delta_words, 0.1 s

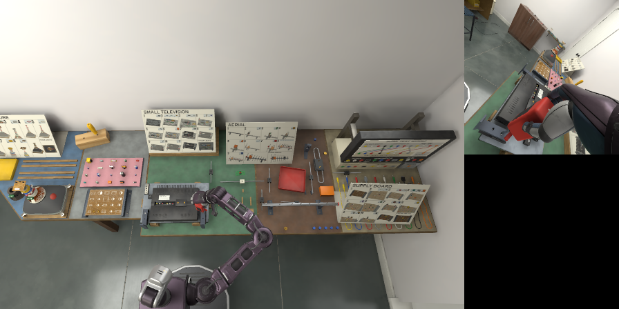R -143 1436 416, 0 100 4, -99 -1 16, 34, tips 24 17 104, 16 65 106, 2 62 105, -11 60 102, -24 59 92. Base. Camera 2472, 1 90 43, 100 -1 0

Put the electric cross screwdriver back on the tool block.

R up 5 near 1 ccw 3 close 15t499533488i500477494m500490497r501497499l500500500 B500500500
